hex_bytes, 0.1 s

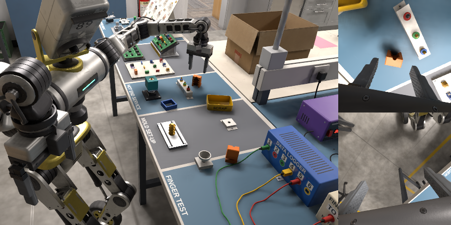R -210 435 381, 0 100 0, 32 0 95, 110. L 162 622 1223, 0 100 -1, -91 0 41, 62. Base. Camera 723, 2 59 81, 100 -4 0

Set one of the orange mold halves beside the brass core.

8008008008008008000007F58048128008008006F2800800800
